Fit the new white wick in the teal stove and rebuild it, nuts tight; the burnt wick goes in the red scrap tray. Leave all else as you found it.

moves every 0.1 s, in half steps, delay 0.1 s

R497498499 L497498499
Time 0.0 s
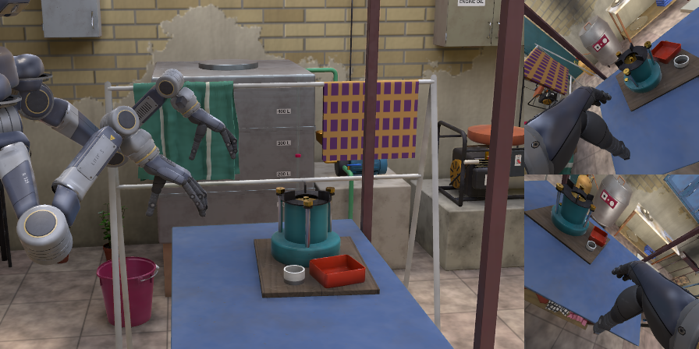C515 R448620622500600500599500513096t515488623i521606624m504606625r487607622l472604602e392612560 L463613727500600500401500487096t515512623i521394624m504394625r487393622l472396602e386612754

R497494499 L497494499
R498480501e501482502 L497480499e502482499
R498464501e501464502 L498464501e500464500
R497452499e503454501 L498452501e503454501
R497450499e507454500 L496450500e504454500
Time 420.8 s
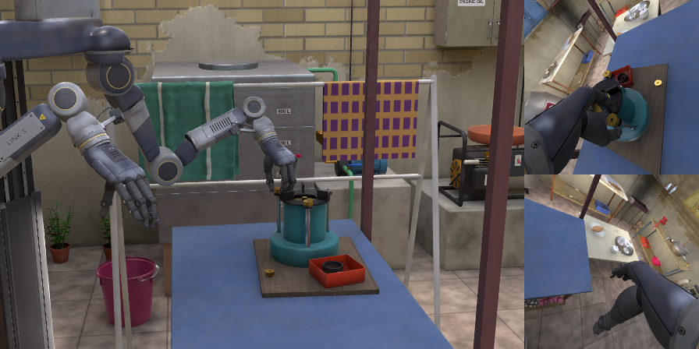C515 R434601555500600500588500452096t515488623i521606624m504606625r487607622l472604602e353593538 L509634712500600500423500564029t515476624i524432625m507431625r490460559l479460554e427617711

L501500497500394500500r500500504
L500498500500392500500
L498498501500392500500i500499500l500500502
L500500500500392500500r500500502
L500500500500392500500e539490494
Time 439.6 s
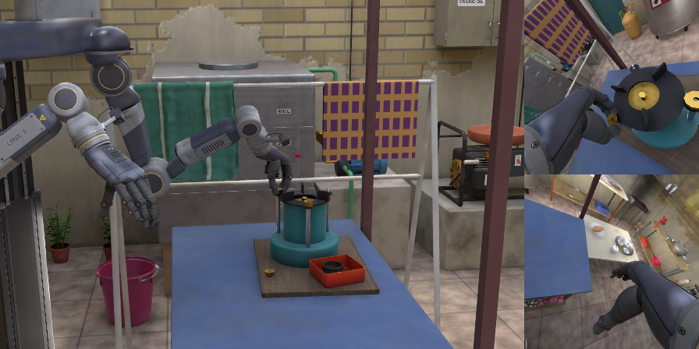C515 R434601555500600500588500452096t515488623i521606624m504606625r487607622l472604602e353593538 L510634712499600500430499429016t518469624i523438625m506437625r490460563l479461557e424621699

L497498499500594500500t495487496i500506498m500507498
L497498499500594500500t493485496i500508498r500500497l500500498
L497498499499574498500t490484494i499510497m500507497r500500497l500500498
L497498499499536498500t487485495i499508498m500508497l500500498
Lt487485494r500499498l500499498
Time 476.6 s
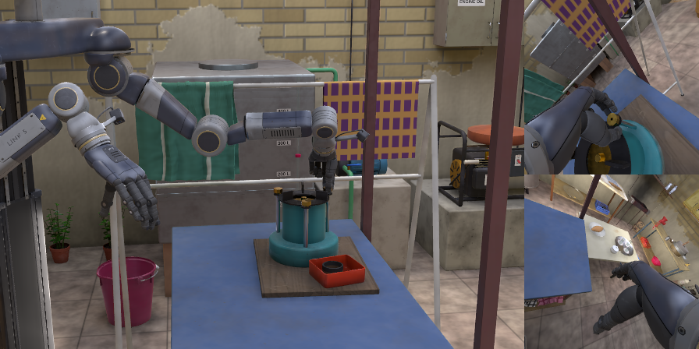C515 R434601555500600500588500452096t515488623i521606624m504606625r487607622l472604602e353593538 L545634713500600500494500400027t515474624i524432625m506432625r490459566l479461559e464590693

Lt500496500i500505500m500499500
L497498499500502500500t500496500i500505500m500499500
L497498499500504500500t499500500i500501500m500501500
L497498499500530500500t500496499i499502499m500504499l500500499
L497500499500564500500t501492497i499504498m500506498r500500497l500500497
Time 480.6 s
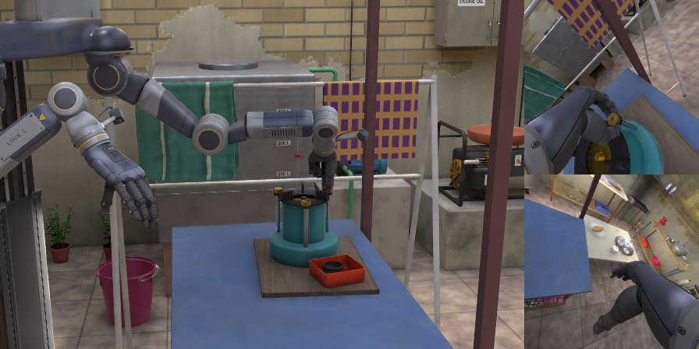C515 R434601555500600500588500452096t515488623i521606624m504606625r487607622l472604602e353593538 L544634713500600500495500400020t515471625i524436625m506435626r490460566l479461560e464590693

L497500499500562500500t501493498i499502499m500503498r500499499l500500499e458558531
L497500499500584500500t501489497i499504498m500506497r500500497l500500497
L497498499500596500500t501489497i499505499
L497498499500604500500r500500497l501500497
L497498499500606500500r500500497l501499497
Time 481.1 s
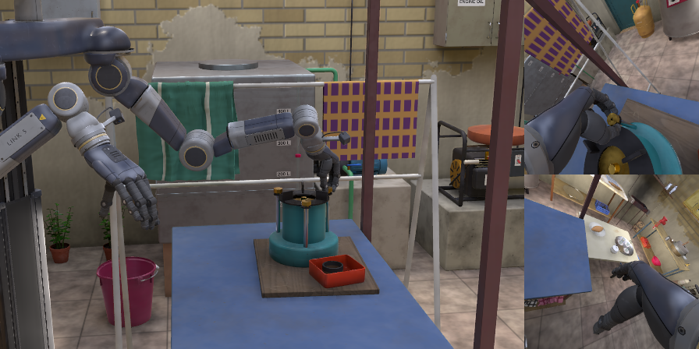C515 R434601555500600500588500452096t515488623i521606624m504606625r487607622l472604602e353593538 L544634713500600500440499420018t515469624i524437625m506435625r491460564l479461557e452604700

L496498498500608500500t500491498
L496498498500608500500r499500497l500500498
L497500499499608498500r499500497l500500498e502484548
L496500500499608498500
L496498500500606500500
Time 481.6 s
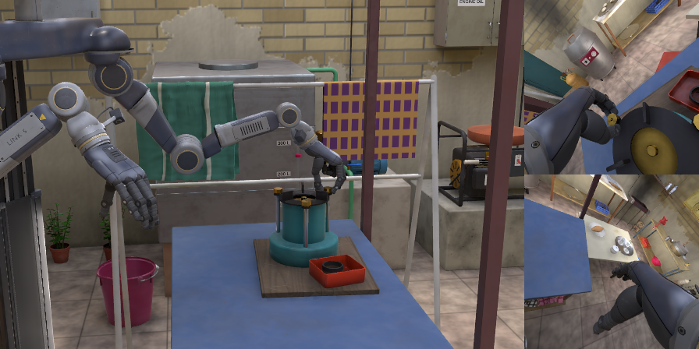C515 R434601555500600500588500452096t515488623i521606624m504606625r487607622l472604602e353593538 L544634713499600500400499509018t515470624i523438625m506436625r490460559l479460554e446607711

L497498499498600501500t501490497m500505499r500499498l500499499
L497498499497590499500t500491498i500503499m500504499r500499499
L496498498499558498500t500496499i500501499m500502499
L496498498499522498500t500501500i500499500m500499500r500501501l500501501
L496498498500504500500t500502500i500498500m500498500
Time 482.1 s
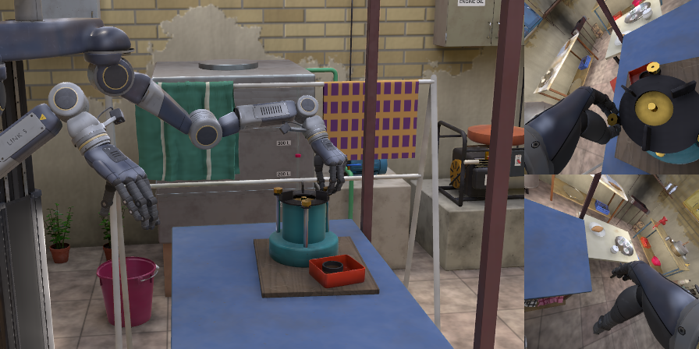C515 R434601555500600500588500452096t515488623i521606624m504606625r487607622l472604602e353593538 L544634713500600500440500580018t515470624i524438625m507436625r490460557l479459552e457591719

Lt500503500i500497500m500496500
Lt500503500i500496500m500495500
Lt500503500i500496500m500497500
Li500496500r500500503l501500502
L497498499502476499500t500502500l500500503
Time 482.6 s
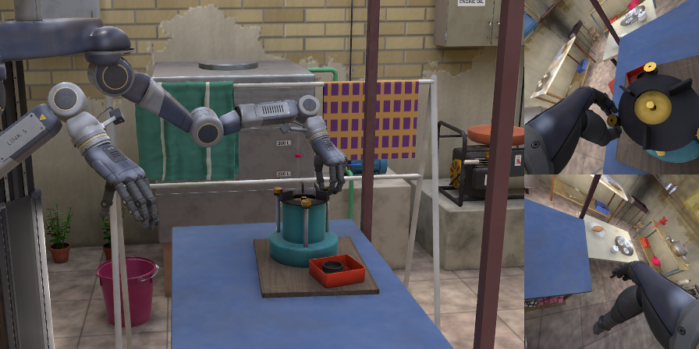C515 R434601555500600500588500452096t515488623i521606624m504606625r487607622l472604602e353593538 L544634713499600500441500581027t515474624i524433625m507431625r490461558l478460553e458590719

L497498499502440499500l500500503
L497498499500416500500m500499500r500499504
L497496499499402498500r500499504l500500502
L498498497500396500500
L497498492500394500500t505501500l501500502
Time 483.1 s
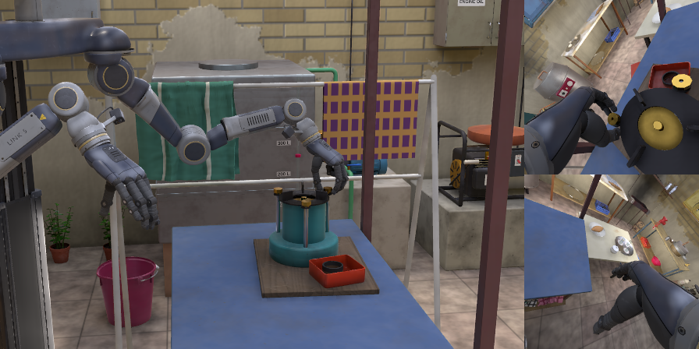C515 R434601555500600500588500452096t515488623i521606624m504606625r487607622l472604602e353593538 L544634714500600500406500535030t511476624i524431625m507430625r490460564l478461557e447604715

L500498496502396499500r500500501
L502498499502394499500
L501498502500392500500l500500501
L499498503500392500500
L498498501501394502500e563446460
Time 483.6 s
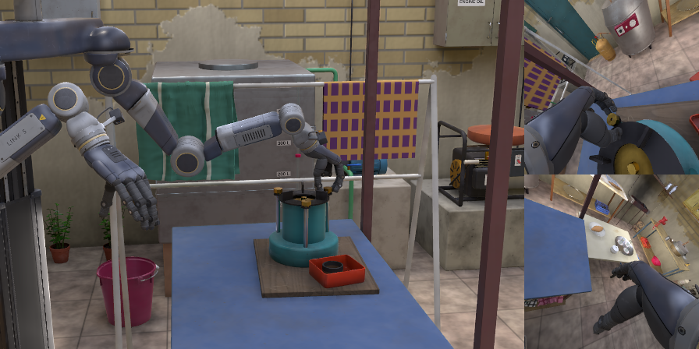C515 R434601555500600500588500452096t515488623i521606624m504606625r487607622l472604602e353593538 L544634713500600499420499440031t515477624i524431625m507430625r490460566l479461559e448607703

L498498501501404502500
L498498501503414501500
L497496499501434502500t500496500i500503500m500505500
L496496500501468502500
Li500503500m500505500
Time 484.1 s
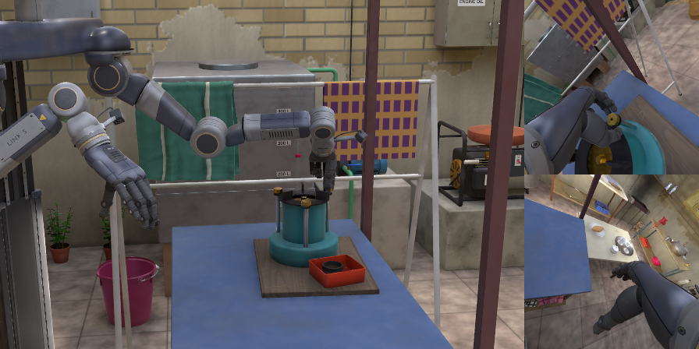C515 R434601555500600500588500452096t515488623i521606624m504606625r487607622l472604602e353593538 L545634713500600500491500400030t515476624i524431625m507431625r490460566l479461559e464591694

Lt500497500i500503500m500505500
L497498499499502498500t500497500i500503500m500505500
Li500503501m499500500
L499500498500518500500t499501500i500503500
L499500498500552500500i500504500m500500499
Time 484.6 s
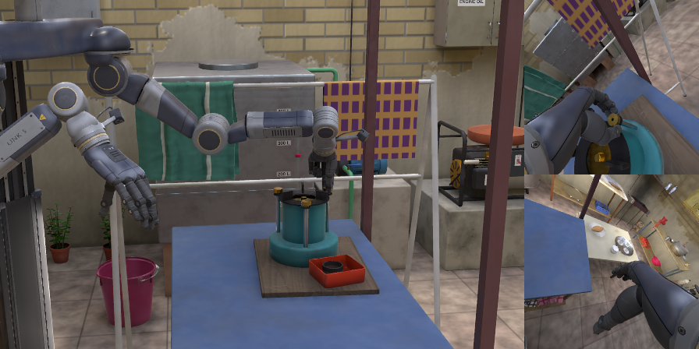C515 R434601555500600500588500452096t515488623i521606624m504606625r487607622l472604602e353593538 L544634713500600500494500400021t516472624i524436625m507436626r490460566l479461559e464590693

L496500500500578500500
L496498500500594500500t500496499m500503499
L494498499500602500500t501491499i499504499m500505499r500499498l500500498
L494500499500606500500t501488497i499505498m500506498r500500497l501500497e451536545
L494500499500608500500i499506498
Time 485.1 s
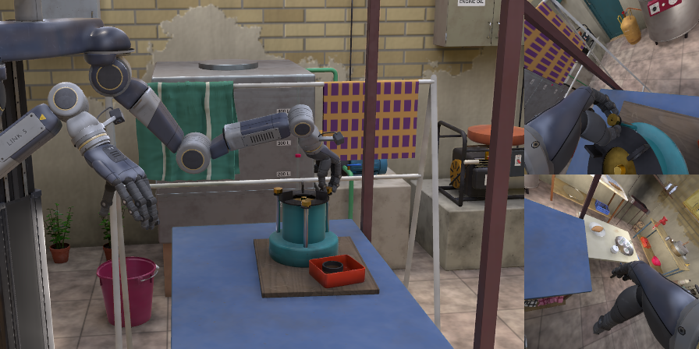C515 R434601555500600500588500452096t515488623i521606624m504606625r487607622l472604602e353593538 L544634713500600500429500429019t515471624i524438626m506436625r490460565l478461559e450606701

L496500500500608500500i499507498m500507498r500500497l501499498
L496498500498608501500r500500497l500500498
L497498499498608501500l500500498
L496500500497606499500r500500497l500500498
L497498502497600499500
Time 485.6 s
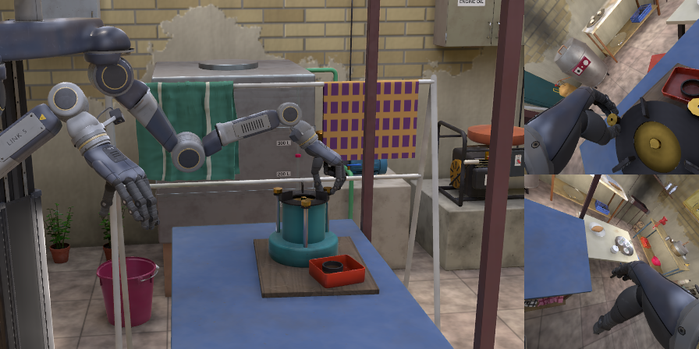C515 R434601555500600500588500452096t515488623i521606624m504606625r487607622l472604602e353593538 L544634713499600501403499524018t515470624i524439625m507437625r490460561l479460555e447605713

L497498502500594500500t501489498r500499497l500499498
L496498500499570498500t500494499i499503499m500503499r500500499l500500499
L497498499499532498500t499500500i499500500m500499500r500500501l500500501
L497498499500508500500t500501500i500498500m500498500
Lt500502500i500497500m500497500
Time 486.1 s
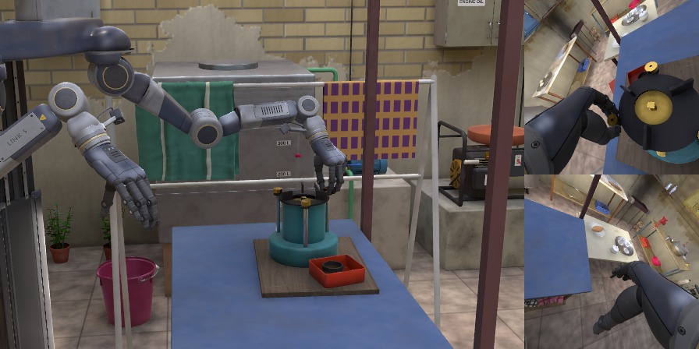C515 R434601555500600500588500452096t515488623i521606624m504606625r487607622l472604602e353593538 L544634713500600500441500581019t515472624i524439625m507437625r491460558l478460553e457591719

L497498499500478500500t500503500i500496500m500496500r500500501
L498500501500444500500t500505500i500493500m500495500r500500502l500500501
L498500501500420500500r500500503l500500502
L497498499500406500500t500501500r500500504l500500503
L498496497500398500500i500499500
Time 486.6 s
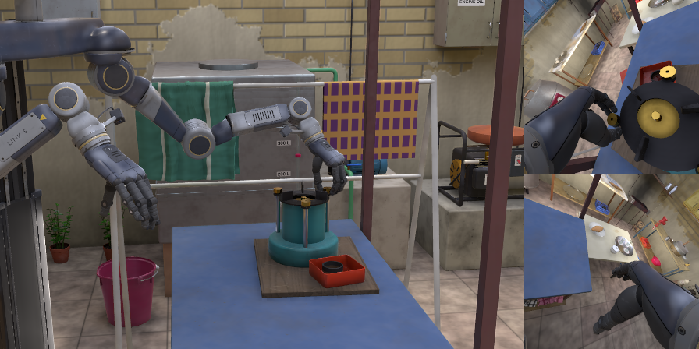C515 R434601555500600500588500452096t515488623i521606624m504606625r487607622l472604602e353593538 L544634713500600500416500555031t514477624i524431625m507431625r491460561l478460555e450600717

L498498494500396500500t504499500
L496498490500396500500t508500501r500500502l500500502
L497498488500394500500t512501501e511502462
L497498492501392502500t509502501l501501502
L500500500501392502500t505501500
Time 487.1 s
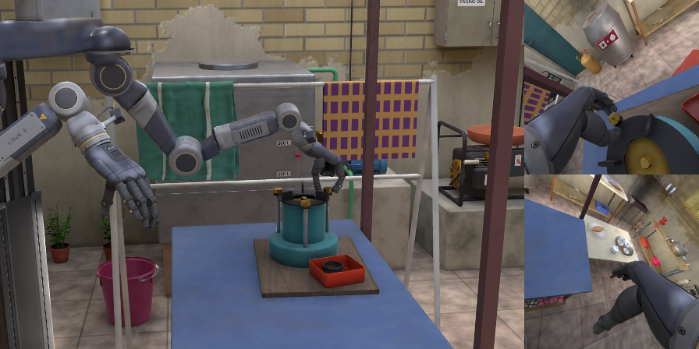C515 R434601555500600500588500452096t515488623i521606624m504606625r487607622l472604602e353593538 L544634713500600499408500461030t515475624i524430625m507430625r491460565l478460558e446608707

L501500502503392501500t500501500
L499498503503402501500t497500500
L497498502501412502500t496500500
L497498502501428502500t497495500i500505500m500505500
L497498499500462500500t499495500
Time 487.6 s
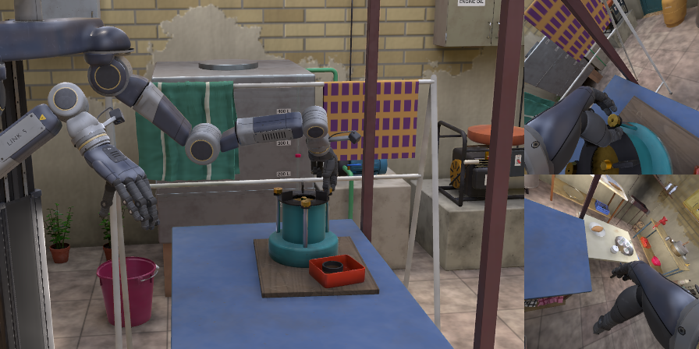C515 R434601555500600500588500452096t515488623i521606624m504606625r487607622l472604602e353593538 L545634713500600499478499402031t516477624i524430625m507430625r491460566l479461559e460595695

L497498499500490500500t500495500i500505500m500505500
L496498500t500498500i500505500m500506500
Lt500501500i500505500m500505500
L497498502500502500500i500505500m500503500
L497500499500512500500i500506500m499500499
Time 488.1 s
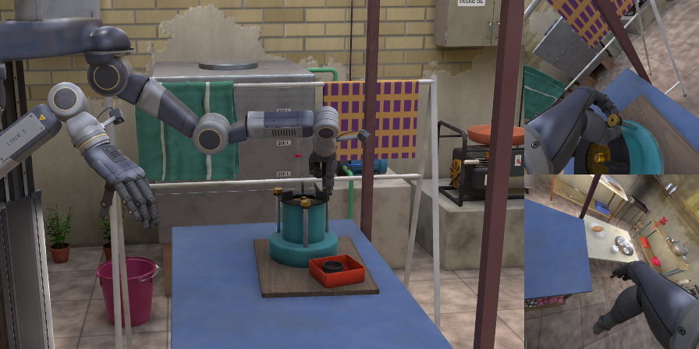C515 R434601555500600500588500452096t515488623i521606624m504606625r487607622l472604602e353593538 L544634713500600500495500400020t515473625i524438626m507437626r491460566l479461559e464590693

L496500498500544500500i500506500
L496500498500574500500t500494499i499502499m500504499
L494500499500592500500t500490498i499504498m500506498r499500498l500500498e440566543
L494500499500602500500t501487497i498505497m500507498r500500497
L494500499500606500500i499507497l501500497
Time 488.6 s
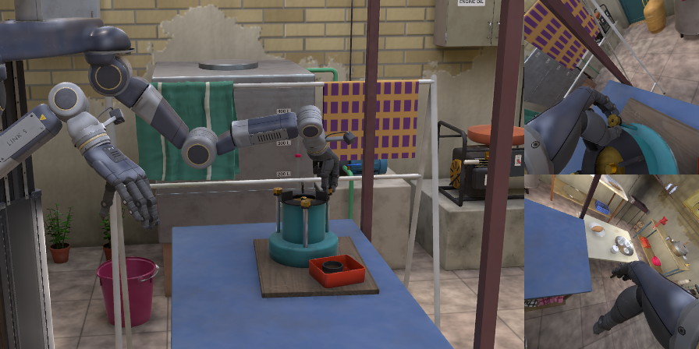C515 R434601555500600500588500452096t515488623i521606624m504606625r487607622l472604602e353593538 L545634713500600500448500415018t516472624i524440626m506438626r490460565l479461559e454602699

L496500500500608500500t499490497m500507497r500500497
L496500500500608500500r500500497l501500498
L494500502499608498500l500500498
L494500502497610499500r500500497l500500498
L494500502498608501500
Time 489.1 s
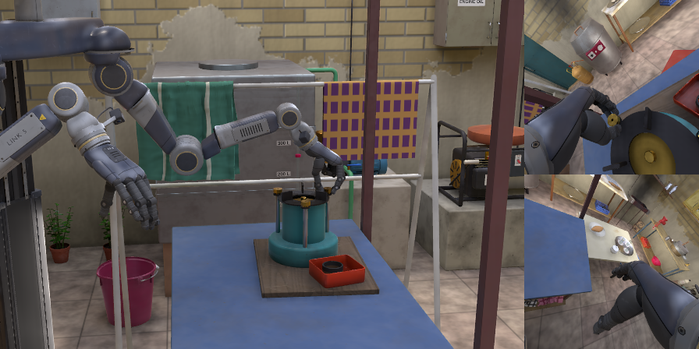C515 R434601555500600500588500452096t515488623i521606624m504606625r487607622l472604602e353593538 L544634712499600501400499499017t516471624i524440625m507438625r491460561l479461555e445607710

L495498503499602498500m499508497r500499497l500499498
L495498503499596498500
L495498503499578498500t499494499i499504499m500505499r500500499l500500499
L497498502497540499500t500499500i500501500m500501500r500501501l500501501
Lt500501500i500499500m500499500
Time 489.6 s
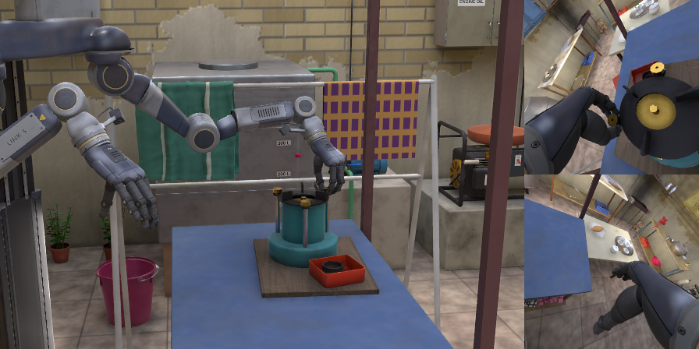C515 R434601555500600500588500452096t515488623i521606624m504606625r487607622l472604602e353593538 L544634712500600501438500578017t516472624i524440625m506438625r491459558l479460553e456592718

L495498503500502500500t500502500i500497500m500497500
Lt500503500i500496500m500496500
Lt500505500i500493500m500493500r500500501l500500501
Lt500502500i499493499m500494499r500500503l500500503
L499498498500490500500t499501500m500497499
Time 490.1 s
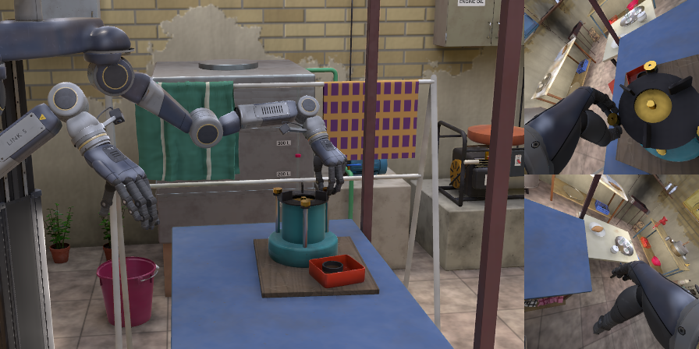C515 R434601555500600500588500452096t515488623i521606624m504606625r487607622l472604602e353593538 L544634713500600500442500581026t516475624i525435626m507433626r491461559l479461554e457591719

L499496498500458500500i499498500l500500503
L497496499501426502500r500500502e452562492
L497498499500408500500l500500502
L498498497499400498500r499500502
L498498494500398500500r499500502l501500502
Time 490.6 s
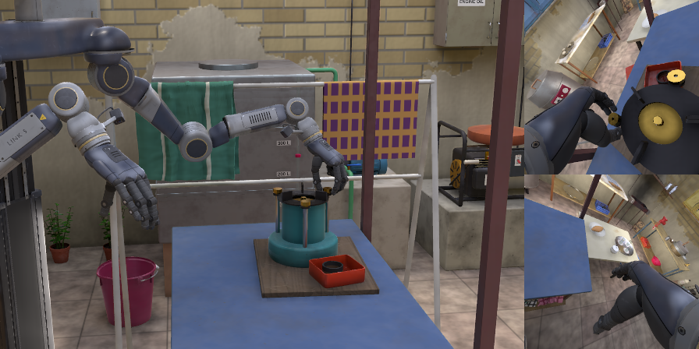C515 R434601555500600500588500452096t515488623i521606624m504606625r487607622l472604602e353593538 L544634713500600501410499544032t514476624i523430625m507430625r491461563l478461558e449602717

L500498496500398500500
L501500497500396500500t501500500r500499502
L500500500500392500500
L498498501501392502500
L498498501501392502500
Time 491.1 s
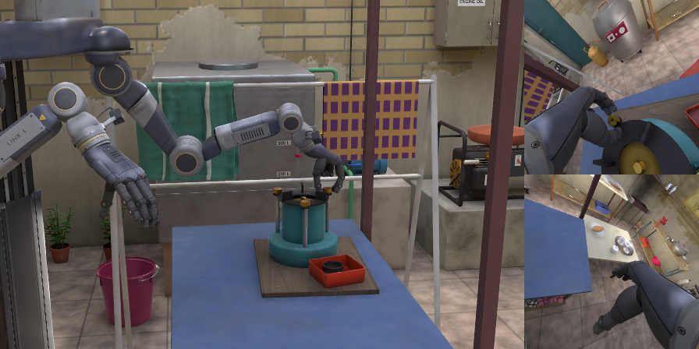C515 R434601555500600500588500452096t515488623i521606624m504606625r487607622l472604602e353593538 L544634713500600499414500450031t515476624i523430625m507430625r490460566l479461560e447607706

L500498500503398501500
L498498501503408501500
L497498502500418500500t500498500i500503500m500502500
L497498499500448500500t500496500i500505500m500504500
Lt500496500i500505500m500504500
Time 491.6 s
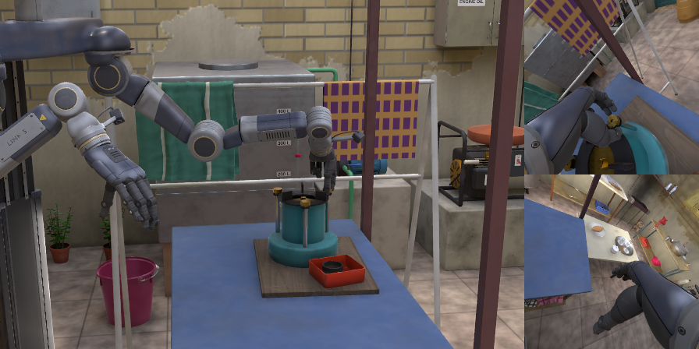C515 R434601555500600500588500452096t515488623i521606624m504606625r487607622l472604602e353593538 L545634713500600500487500401031t515476624i523430625m507430625r490460566l479461560e462593694

L496498500t500496500i500505500m500504500
Lt500496500i500505500m500504500
Lt500501500i500505500m500504500
L497498499500504500500i500505500m500504500
L497498499500530500500i500506500m500499500
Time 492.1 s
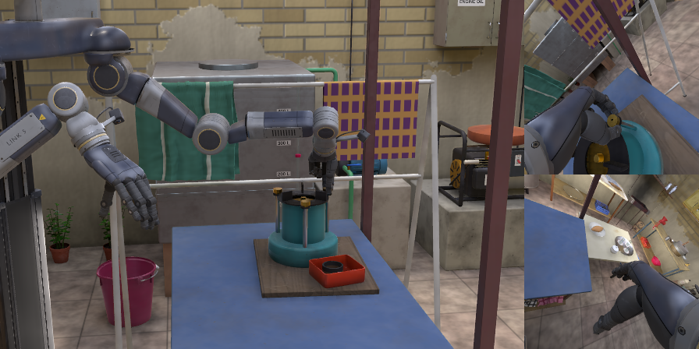C515 R434601555500600500588500452096t515488623i521606624m504606625r487607622l472604602e353593538 L545634713500600500495500400020t515472625i523438626m507436625r490460566l479461560e464590693

L497500499500564500500t500497500i500501500m500501500
L496500500498586501500t500493499i500502499m500503499r500500499l500500499
L494500499498598501500t501489497i499504497m499505498r500500497l500500497
L496500500500604500500t500488497i499506497m499505498
L496498500500606500500i499508498m499506498r500500497l501500497
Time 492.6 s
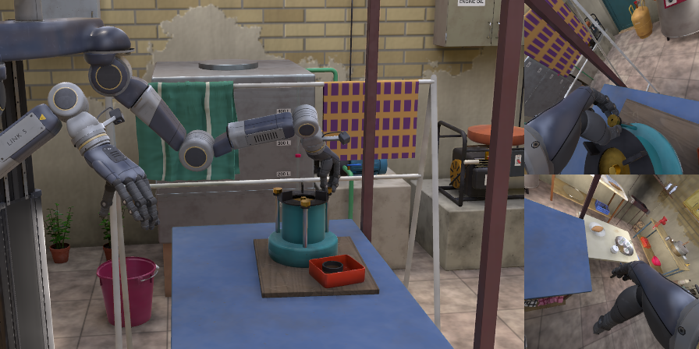C515 R434601555500600500588500452096t515488623i521606624m504606625r487607622l472604602e353593538 L545634713499600499438499421018t516471624i524440626m506437625r490460565l479461559e452604700

L496498500499608498500m500506498r500500497l501499497
L495498503499608498500
L495498503499608498500r500500497l500500498
L498498504500608500500r500500497l500500498
L498498504498604501500
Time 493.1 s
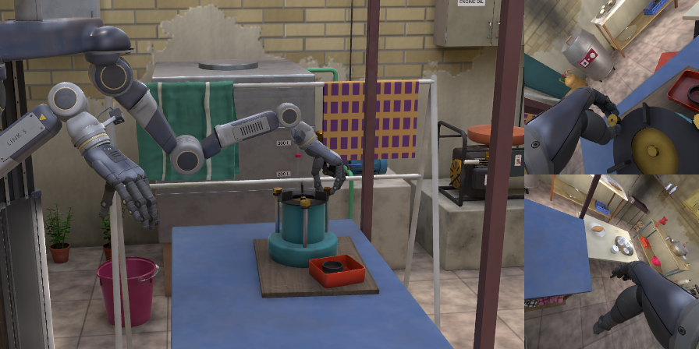C515 R434601555500600500588500452096t515488623i521606624m504606625r487607622l472604602e353593538 L544634712499600501401499512017t516471624i524441626m506437625r490460560l479460555e446607710

L498498504497598499500t499489497r500499498l500499498
L498498504497588499500t499491498i499505498m500504499
L498498504497556499500t499497499i499502499m500501499r499500500l501500500
Lt499501500i500499500m500499500r500501501l500501501
L498498504500502500500t499502500i500498500m500498500
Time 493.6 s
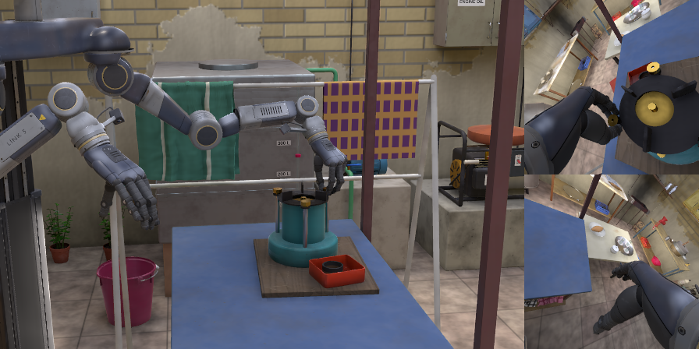C515 R434601555500600500588500452096t515488623i521606624m504606625r487607622l472604602e353593538 L544634712500600500440500580017t518471624i524440626m506438625r490459558l479459552e457591718

Lt499503500i500498500m500497500
Lt499504500i500497500m500496500
L497498499t499505500i500491499m500494500r500500503l500500502
Lt499502500i499490499m500496500
Lt499500500i499494499l500499504
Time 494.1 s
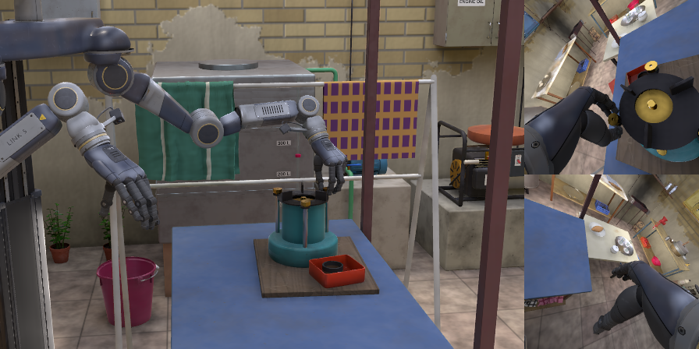C515 R434601555500600500588500452096t515488623i521606624m504606625r487607622l472604602e353593538 L544634713500600500441500581027t517476624i525435626m506433625r490460559l478460554e458591718

L497498499500478500500t499499500i499499500r500500502l500500503
L497498499500442500500i500502500r500500502l500500503
L496498498500418500500r500500502
L498496497500404500500r500500502l501500501
L498496497500396500500r500500502l501500501
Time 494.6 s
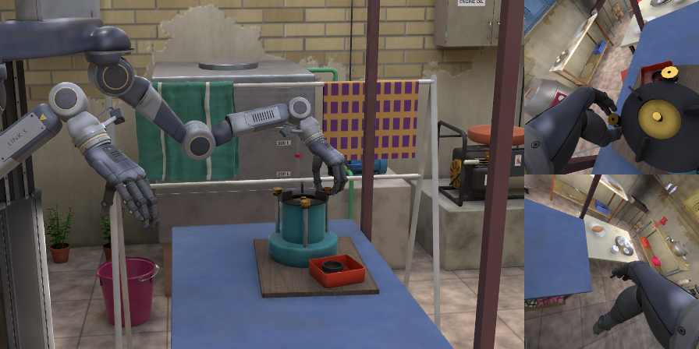C515 R434601555500600500588500452096t515488623i521606624m504606625r487607622l472604602e353593538 L544634713500600500416500554031t515476624i524430625m506431625r490460563l478460558e451601715

L498498494500394500500
L500498496500392500500r500499501l500501501
L499498498500392500500r500499501
L501498502500392500500
L501498502501390502500
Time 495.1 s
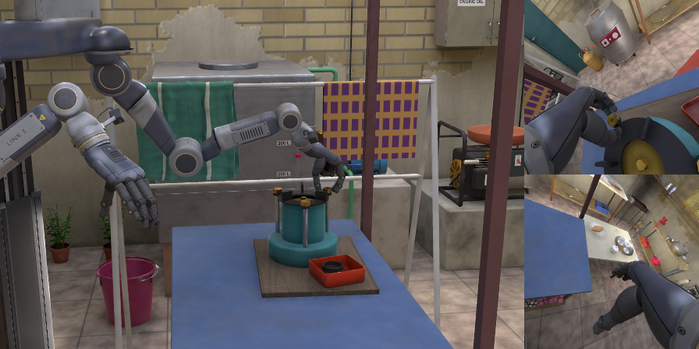C515 R434601555500600500588500452096t515488623i521606624m504606625r487607622l472604602e353593538 L544634712500600499409499458031t515476624i524430625m506431625r490460565l479461560e446608704

L498498501501394502500e561446462
L498498501503404501500
L497498502503414501500
L497498499500434500500t500495500i500504500m500505500
L497496499500468500500
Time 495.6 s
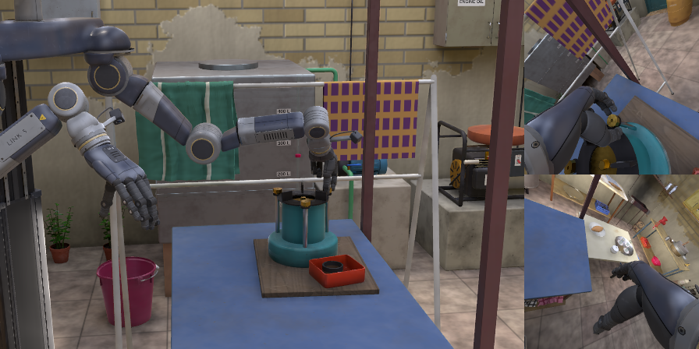C515 R434601555500600500588500452096t515488623i521606624m504606625r487607622l472604602e353593538 L545634713500600500481500402031t515476624i524430625m506431625r490460566l479461560e461594694

Lt500495500i500504500m500505500
Lt500496500i500504500m500505500
L497498502500502500500t500496500i500504500m500501500
Lt500501500i500504500m500499500
L497500499500518500500i500504500
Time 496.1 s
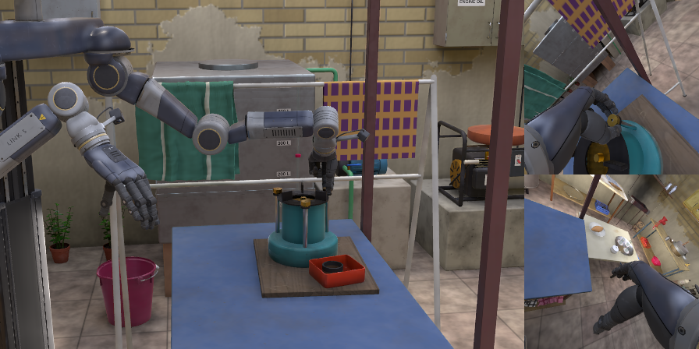C515 R434601555500600500588500452096t515488623i521606624m504606625r487607622l472604602e353593538 L545634713500600500495500400020t515471625i524436625m506436626r490460566l479461560e464590692

L497500499500550500500i500504500
L496500500500574500500t500498499i499500500m500501499
L496498500500588500500t500491498i499502499m500504499r500500499l500500499
L496498500500596500500t500484496i499506498m500507498r500500497l501500497
L496498500500600500500t501479493i499510496m499510496e454538543
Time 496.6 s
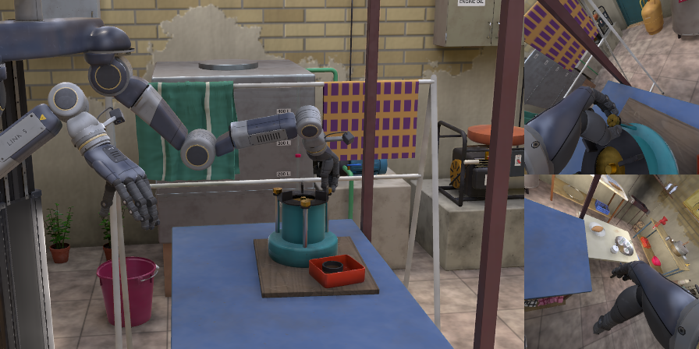C515 R434601555500600500588500452096t515488623i521606624m504606625r487607622l472604602e353593538 L545634713500600500447500415020t516472624i523438625m506435625r490460566l478461560e454603697

L497498502500592500500t499481494r500500497l501499497
L498496501499558498500m500510496r500500497l501499497
Lt496482494m500509497
Lt495482494m500508497r499500497l500500498
L498496501t494482494r499500497l500500498
